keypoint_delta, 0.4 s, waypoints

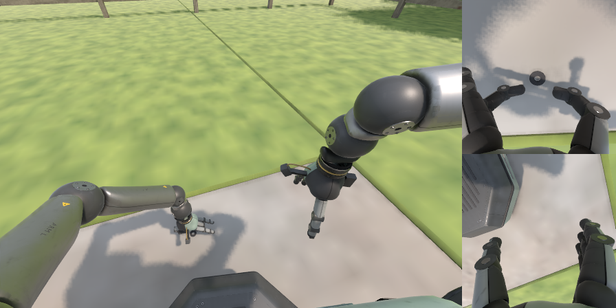R 204 434 237, -1 100 -1, 16 1 99, 126, tips 0 -75 145, 23 74 147, 0 74 147, -23 74 147. L -191 880 336, 1 100 1, -99 1 -14, 41, tips 0 30 129, 23 -103 129, 0 -29 130, -23 -103 129. Base. Head -6 46. Camera 916, 0 72 70, 100 0 0

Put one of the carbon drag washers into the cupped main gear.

R500500500 L507536503492500498501501499t500500500i500500500m500500501r500501500 B500500500
